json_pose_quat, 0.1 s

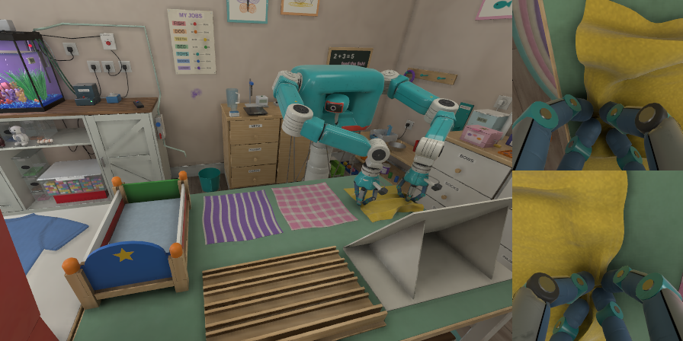R 509 -108 9, -1 0 -100, -77 -64 1, 2, tips 0 -12 124, 13 0 123, 0 3 127, -19 0 123. L 528 97 8, 0 0 -100, 63 -77 0, 4, tips 0 11 123, 14 0 123, 0 -6 124, -19 0 123. Base. Camera 1100 -691 546, -84 23 -50, 25 97 3
{"right": {"position": [0.509, -0.108, 0.009], "rotation": [0.003, 0.905, -0.425, -0.003], "gripper": 0.002, "thumb": [0.000, -0.012, 0.124], "index": [0.013, 0.000, 0.123], "middle": [0.000, 0.003, 0.127], "ring": [-0.019, 0.000, 0.123]}, "left": {"position": [0.528, 0.097, 0.008], "rotation": [0.001, -0.942, -0.337, -0.002], "gripper": 0.004, "thumb": [0.000, 0.011, 0.123], "index": [0.014, 0.000, 0.123], "middle": [0.000, -0.006, 0.124], "ring": [-0.019, 0.000, 0.123]}, "base": [0.000, 0.000, 0.000]}

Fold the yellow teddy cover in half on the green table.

{"right": {"position": [0.509, -0.109, 0.005], "rotation": [0.004, 0.905, -0.425, -0.004], "gripper": 0.000, "thumb": [0.000, 0.016, 0.101], "index": [-0.023, 0.000, 0.090], "middle": [0.000, -0.032, 0.081], "ring": [0.018, 0.000, 0.092]}, "left": {"position": [0.529, 0.097, 0.005], "rotation": [0.002, -0.942, -0.337, 0.000], "gripper": 0.001, "middle": [0.000, 0.001, 0.125]}}
